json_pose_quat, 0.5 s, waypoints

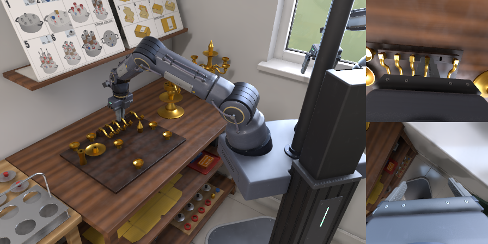R 307 -270 304, 25 -5 -97, -17 -99 0, 110. L 506 570 53, 10 8 -99, 62 -79 0, 11. Base. Camera -704 604 799, 81 -23 -54, -25 -97 3
{"right": {"position": [0.307, -0.270, 0.304], "rotation": [0.012, 0.988, -0.086, 0.130], "gripper": 0.110}, "left": {"position": [0.506, 0.570, 0.053], "rotation": [0.022, -0.943, -0.325, -0.063], "gripper": 0.011}, "base": [0.000, 0.000, 0.000]}

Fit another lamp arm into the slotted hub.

{"right": {"position": [0.307, -0.272, 0.304], "rotation": [0.011, 0.988, -0.084, 0.129]}, "left": {"position": [0.497, 0.531, 0.091], "rotation": [0.027, -0.894, -0.444, -0.055], "gripper": 0.000}, "base": [0.000, 0.000, -0.001]}
